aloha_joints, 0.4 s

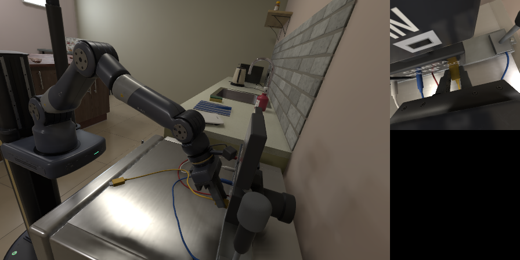R joints 7 57 47 7 44 -13, 787 -70 1029, 55 2 -83, 4 -100 0, 22. Torso joints 541. Base. Camera 795 -465 1386, -25 88 -40, 93 33 15
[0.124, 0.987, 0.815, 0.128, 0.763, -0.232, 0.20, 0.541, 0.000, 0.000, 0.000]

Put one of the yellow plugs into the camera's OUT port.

[0.125, 0.987, 0.816, 0.131, 0.756, -0.234, 0.32, 0.541, 0.000, 0.000, 0.000]
